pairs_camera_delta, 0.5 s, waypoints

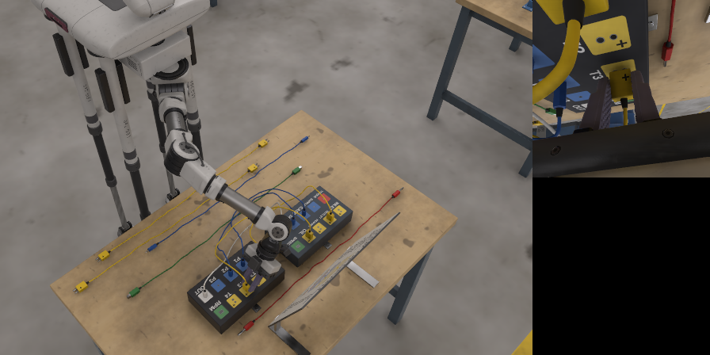R -55 333 1752, -43 82 37, 70 56 -45, 23. Base. Camera 1649, 1 -64 -77

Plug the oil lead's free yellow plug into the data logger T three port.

position x=+0 y=+5 z=+5 rotation rx=+0.7 ry=+0.2 rz=-0.1 grip=-23 | base forward=+0 left=+0 turn_left=+0.0
